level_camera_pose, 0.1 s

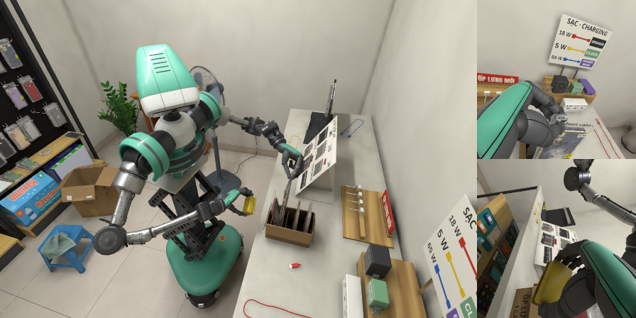R -5 849 716, 76 64 6, 23 -35 91, 71, tips 15 3 124, 21 89 125, 4 90 125, -12 90 121, -27 85 109. L 174 653 686, -15 57 -81, -97 5 22, 0, tips 14 -39 123, 24 -50 125, 5 -51 124, -10 -41 57, -22 -41 52. Base. Camera 1828, -3 63 77, 100 5 0
R499712429576564506523465591071t500500500i500500500m500500500r500500500l500500500 L544663422485557419403505522000t500500500i500500500m500500500r500500500l500500500 B500500500

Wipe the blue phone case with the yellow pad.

R499712429576564506523465591056t500515500i499492500m500496500r500498500 L546658429485557419403505522000t505471485i495515493m500513492r500499499l500500499
